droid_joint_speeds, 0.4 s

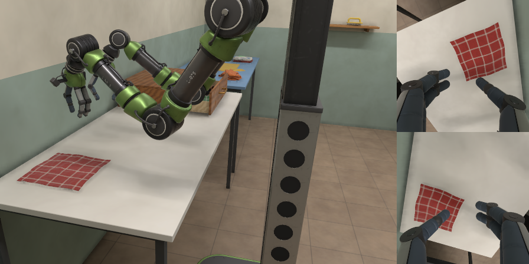R joints -11 27 103 10 -91 167, 629 -99 264, 0 -1 -100, -89 -45 0, 47, tips 0 -33 146, 12 31 147, -12 32 147. L joints -10 27 104 10 -91 168, 629 107 267, 1 0 -100, 90 -44 0, 47, tips 0 33 146, 12 -32 147, -12 -31 147. Torso joints 674. Base. Camera -32 1096 642, 21 -91 -37, -97 -23 3

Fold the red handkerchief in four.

[0.00, 0.00, 0.00, 0.00, 0.00, 0.00, 0.62, 0.000, 0.000, 0.000, 0.000, 0.000, 0.000, 0.000, 0.000, 0.000, 0.00, 0.00, 0.00, 0.00, 0.00, 0.00, 0.62, 0.000, 0.000, 0.000, 0.000, 0.000, 0.000, 0.000, 0.000, 0.000, 0.000, 0.017, 0.149, 0.001]
